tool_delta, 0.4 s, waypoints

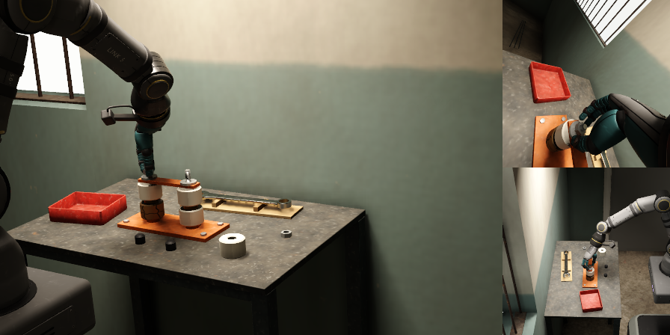R -215 410 1420, 0 100 -1, -20 1 98, 25, tips 13 20 104, 21 59 105, 5 58 106. Base. Camera 1319, -2 28 96, 100 6 0

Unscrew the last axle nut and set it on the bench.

R500500499499499574501t500500500i500500500m500500500 B500500500
